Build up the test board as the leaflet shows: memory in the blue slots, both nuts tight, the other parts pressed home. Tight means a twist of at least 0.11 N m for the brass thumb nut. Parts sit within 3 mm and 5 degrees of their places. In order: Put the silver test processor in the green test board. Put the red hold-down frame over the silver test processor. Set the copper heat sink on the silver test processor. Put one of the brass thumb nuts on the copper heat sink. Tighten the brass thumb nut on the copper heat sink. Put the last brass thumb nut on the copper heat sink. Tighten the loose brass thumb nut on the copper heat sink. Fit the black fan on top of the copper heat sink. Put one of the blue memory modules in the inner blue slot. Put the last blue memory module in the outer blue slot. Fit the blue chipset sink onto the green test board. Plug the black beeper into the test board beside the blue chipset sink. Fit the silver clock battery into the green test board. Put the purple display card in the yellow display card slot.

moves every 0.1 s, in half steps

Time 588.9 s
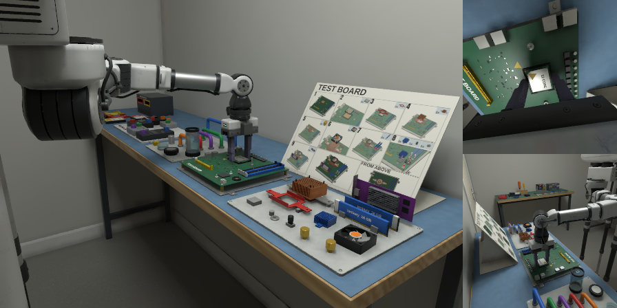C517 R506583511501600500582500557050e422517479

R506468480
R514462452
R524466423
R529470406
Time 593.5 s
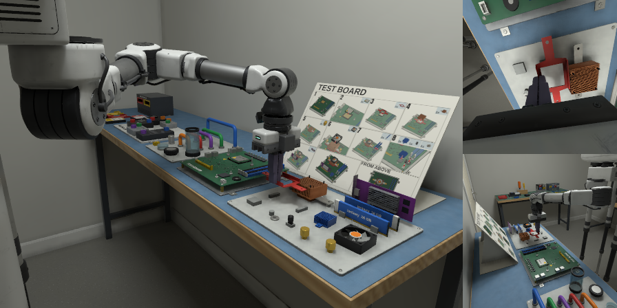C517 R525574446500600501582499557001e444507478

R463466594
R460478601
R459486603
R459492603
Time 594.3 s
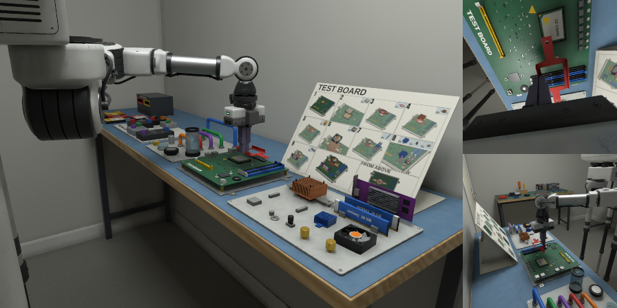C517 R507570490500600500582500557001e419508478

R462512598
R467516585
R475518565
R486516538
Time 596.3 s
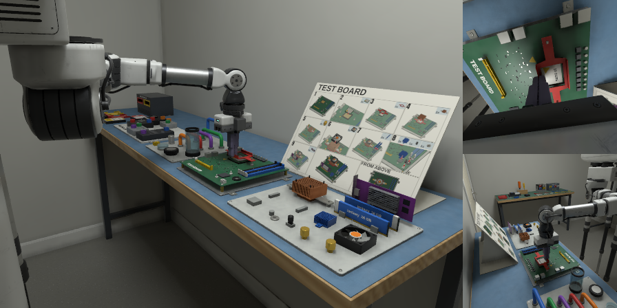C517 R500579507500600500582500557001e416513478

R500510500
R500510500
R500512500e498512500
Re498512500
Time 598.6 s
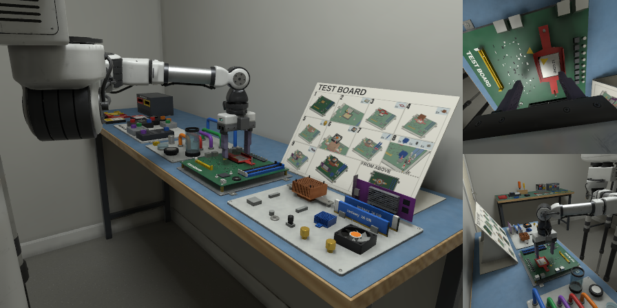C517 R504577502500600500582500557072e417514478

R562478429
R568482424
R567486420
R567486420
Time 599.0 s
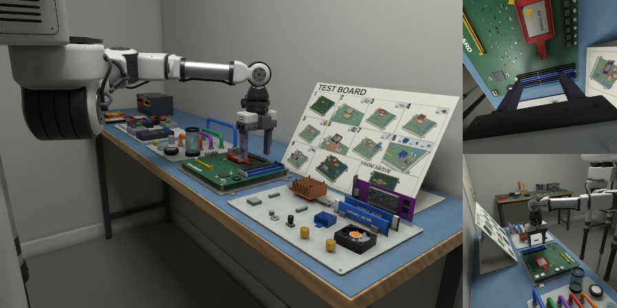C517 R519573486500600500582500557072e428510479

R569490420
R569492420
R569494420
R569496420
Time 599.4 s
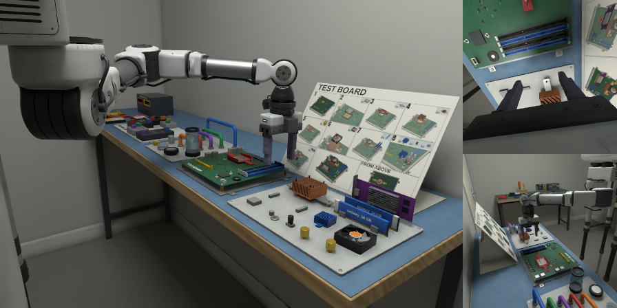C517 R534571469500600500582500557072e443509478

R567500420
R566504424
R556508437
R542512450
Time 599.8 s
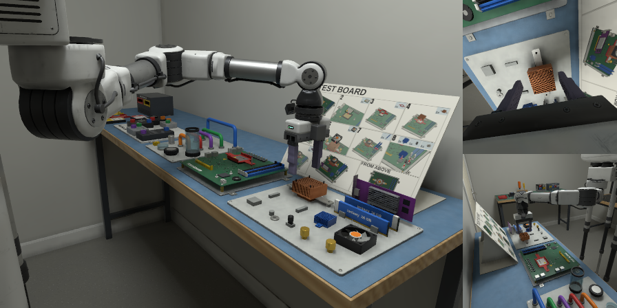C517 R547572454500600500582500557072e459509475

R524512470
R510510488
hold
hold
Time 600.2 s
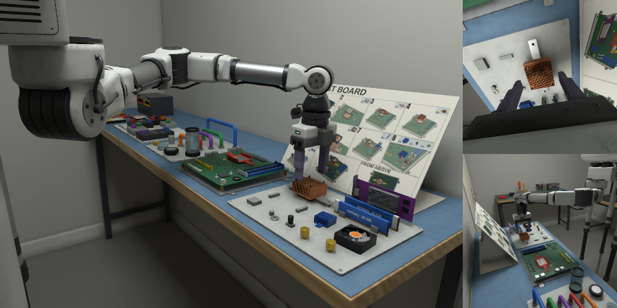C517 R549574451500600500582500557072e463510474

R500500500
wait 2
R500512500
R500526500
R500536500
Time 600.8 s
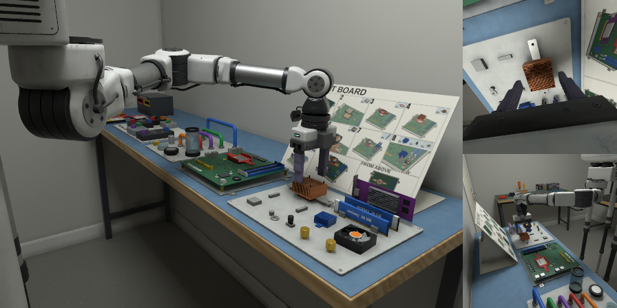C517 R549577451500600500582500557072e463511474

R500536500
R500528500
R500518500
R500510500
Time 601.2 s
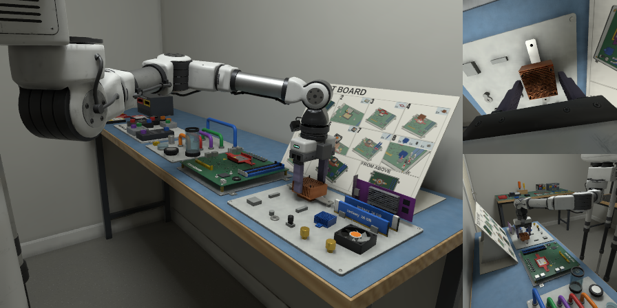C517 R549583451500600500582500557072e463514474

hold
hold
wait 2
R500498500500500500460
R500498500500500500460
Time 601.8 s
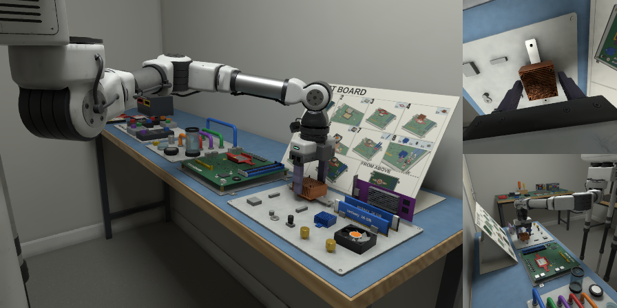C517 R549583451500600500582500557072e463514474

R500500500500500500460
R500500500500500500460
R500500500500500500490
R500500500500500500490
R500500500500500500490
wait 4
R495484505
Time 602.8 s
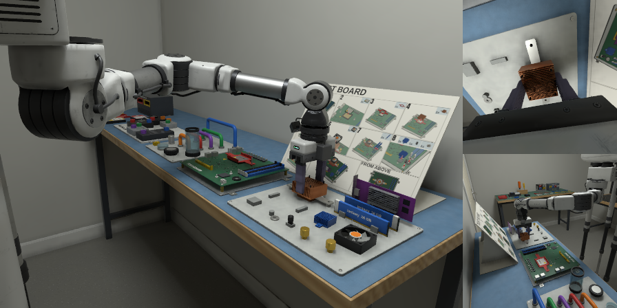C517 R549583451500600500582500557058e463514474

R489468515
R475458538
R458458560
R447462577
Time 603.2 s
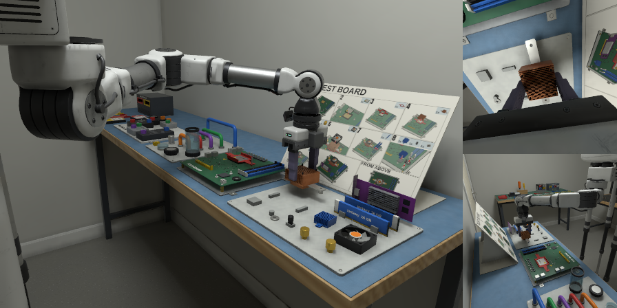C517 R544576459500600500582500557058e456510476

R442470582
R442476582
R440478582e432500508
R440482584
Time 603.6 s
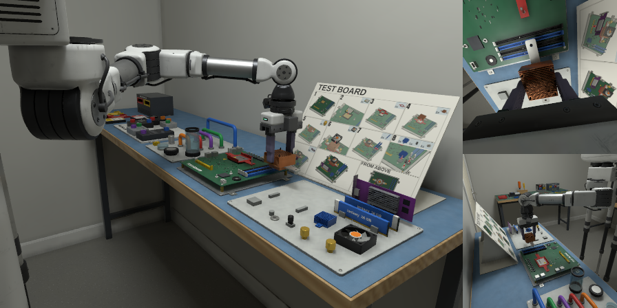C517 R531570476500600500582500557058e441509478

R440484584
R440486584
R439488585
R439494585
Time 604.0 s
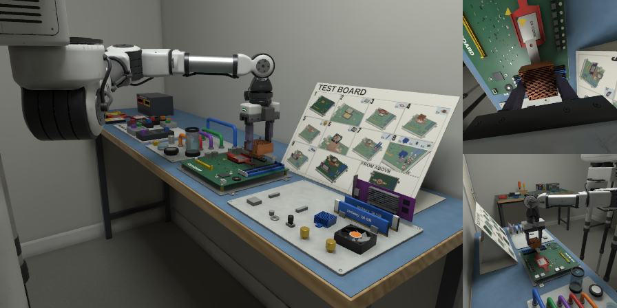C517 R520568492500600500582500557058e429509479

R442498582
R452502570
R464506553
R478508531
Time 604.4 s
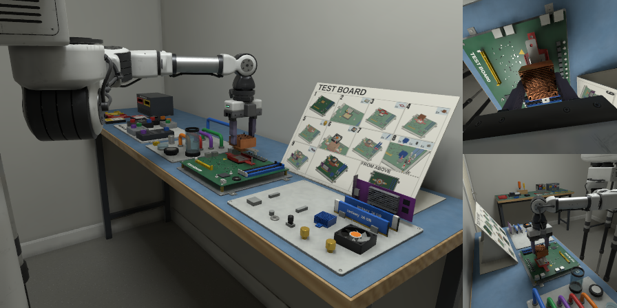C517 R507569509500600500582500557058e423510478

R490508512
hold
hold
hold
hold
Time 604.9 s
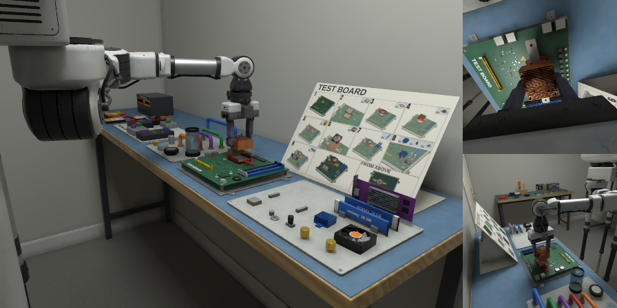C517 R506570511500600500582500557058e422511478

hold
R500500500
R500504500
R500508500
R500510500
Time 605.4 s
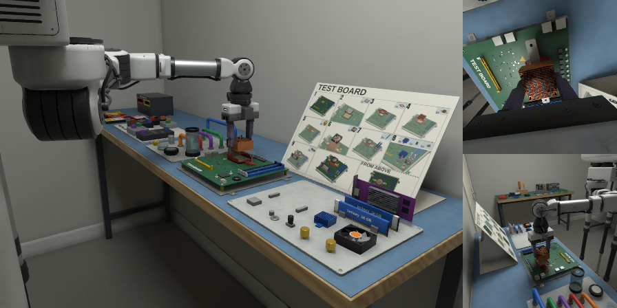C517 R506571511500600500582500557058e422511478

R500510500
R500510498
R500508498
R500508500
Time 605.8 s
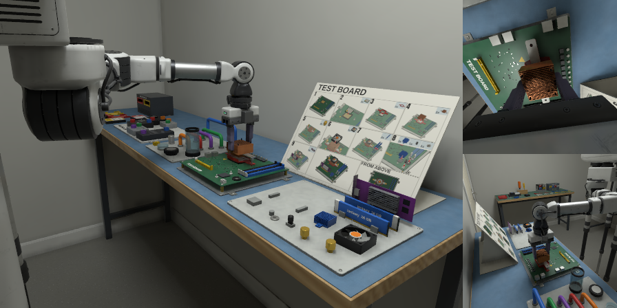C517 R506574511500600500582500557058e422512479

R500508500
R500510500
R500508500
R500506500
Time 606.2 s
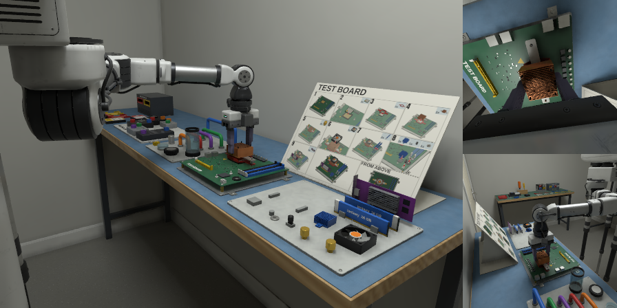C517 R506576511500600500582500557058e422514479

hold
hold
R500502500500500500511
hold
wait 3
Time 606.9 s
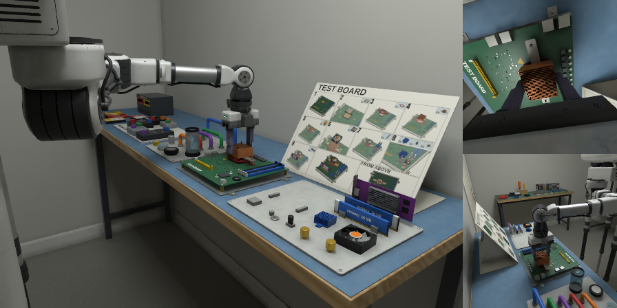C517 R506577511500600500582500557068e422514479

hold
R500498500
R500488500
R500474500
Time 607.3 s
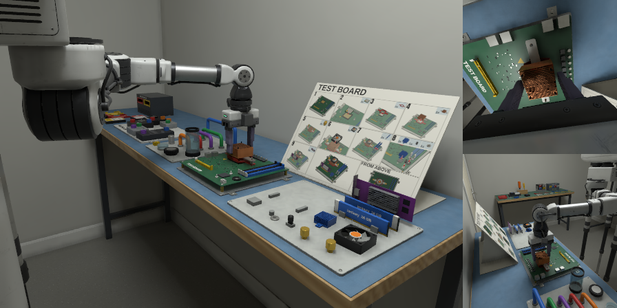C517 R506576511500600500582500557069e422514479

R500466500
R500468500
R498480500
hold
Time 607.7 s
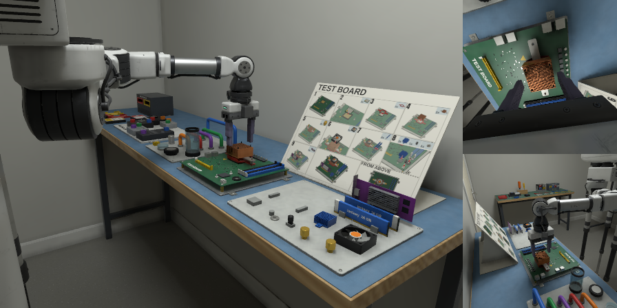C517 R506570511500600500582500557069e422511478

R500498502
hold
R502500498500500500462
R503494487500496500500
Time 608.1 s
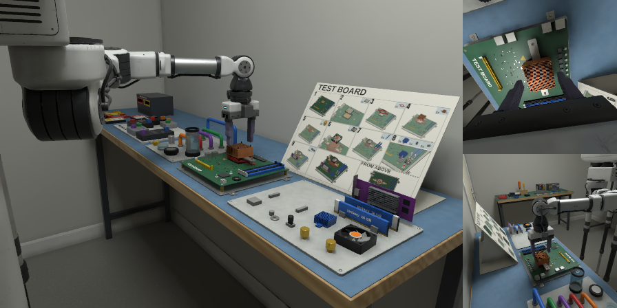C517 R506570511500600500582500557069e422510478

R506488472500488500500
R513488446500478500500
R520492424500470500500
R524498413500464500500
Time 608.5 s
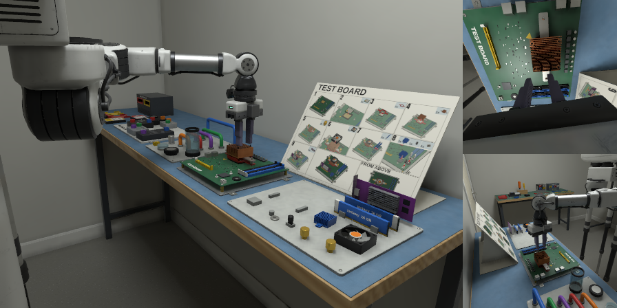C517 R510567498500600501570500571031e422508478

R525500409500462500500
R525502407500462500500
R525504407498462500500
R523506407498462500500
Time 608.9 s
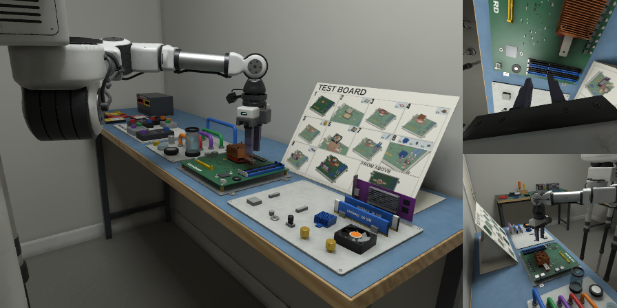C517 R515568478500600501547500588031e425505478

R523506409500462500500
R525506409500462498500
R525506409498462498500
R525508409498462500500
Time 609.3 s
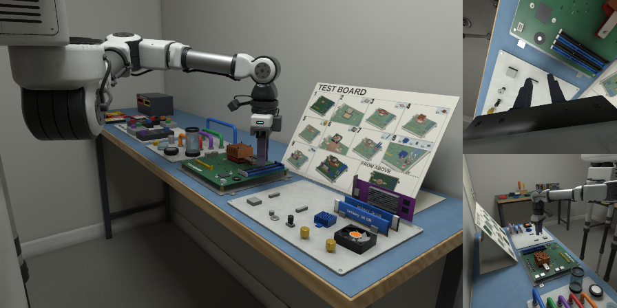C517 R521569458500600501521499598031e432502477

R525508407500462500500e553494497
R525510407500462500500
R525510409498460500500
R525512409498460500500
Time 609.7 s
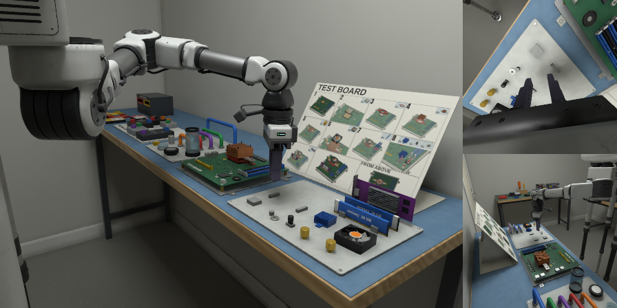C517 R526571438500600500492500600031e444500476

R525512409500462500500
R525512409500462500500
R525514409500462500500
R523516409500462500500
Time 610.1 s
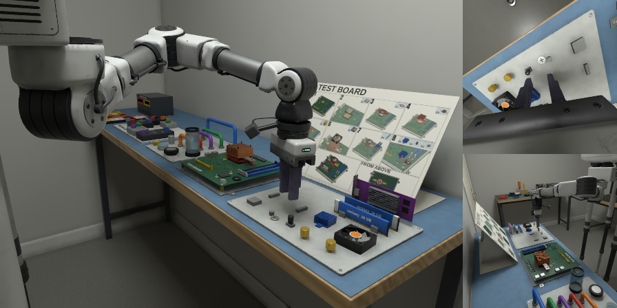C517 R531574421500600501468499595031e460498472

R524518411500462500500
R522520422500466500500
R519520437500474498500
R512516459500484498500
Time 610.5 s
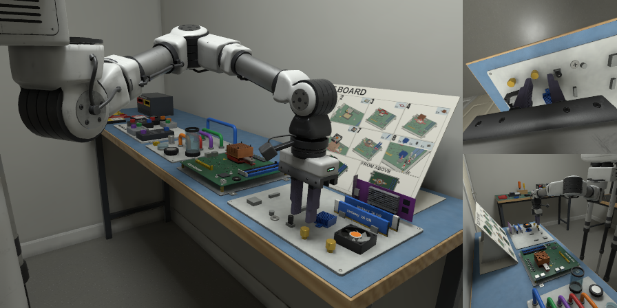C517 R537579403500600501445499583031e475498465

R504512481500492500500
R501506494498496500500
R502502498
hold
R500500500
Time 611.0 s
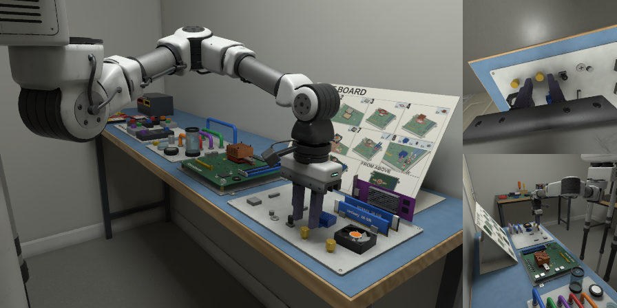C517 R537580401500600500443500582031e477499464

hold
hold
R500514500
R502528500502500498500
R502530500
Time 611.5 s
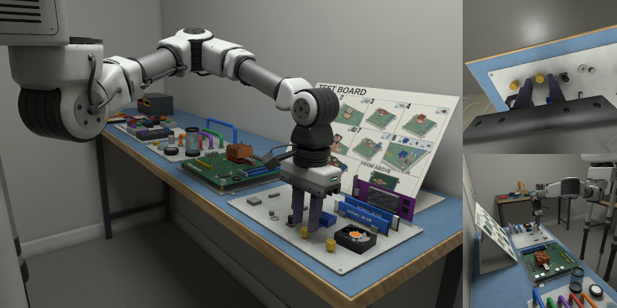C517 R537583401501600501443500582031e478500464

R500522500
hold
hold
R500500500
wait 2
R500500500500500500470
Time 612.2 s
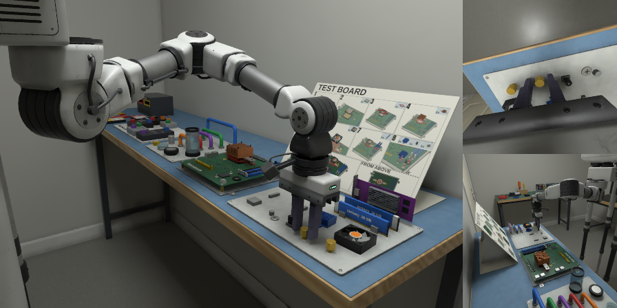C517 R537586401501600501443500582031e478501464

hold
hold
hold
hold
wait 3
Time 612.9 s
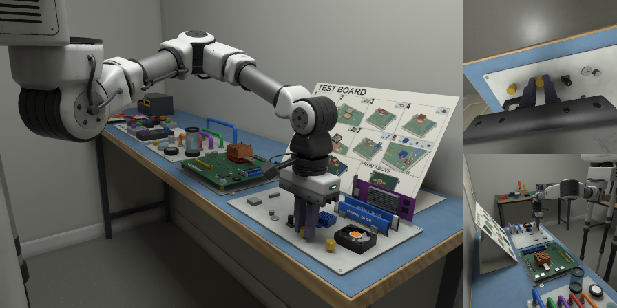C517 R537586401501600501443500582016e478501464

R497484507500498500500
R496468517500494500500
R487460544500486500500
R476458571500476500500e431480529
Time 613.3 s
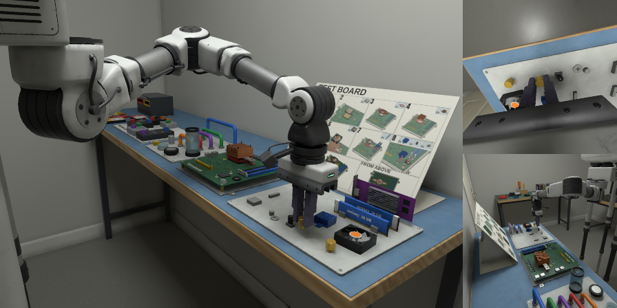C517 R536580406501600501438500579016e473498466

R470462588500470500500
R469468595500466500500
R470474597500466500500
R470476599500466502500
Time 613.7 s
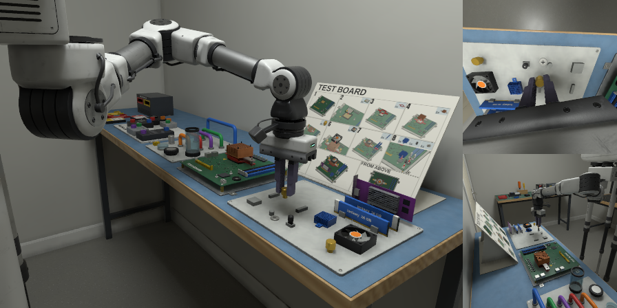C517 R529573426501600501421501562016e454494472

R469478601500466502500e421494513
R468480599500466500500e422526519
R470484599500466500500e426532518
R471486600500466500500
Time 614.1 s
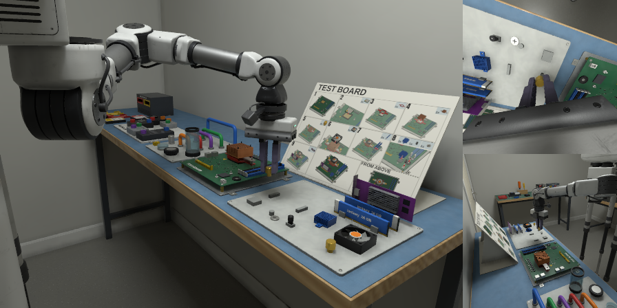C517 R522569447501600501408500540016e438497476

R469486601500464500500
R468486599500464500500
R469488601500466502500
R469490601500466502500
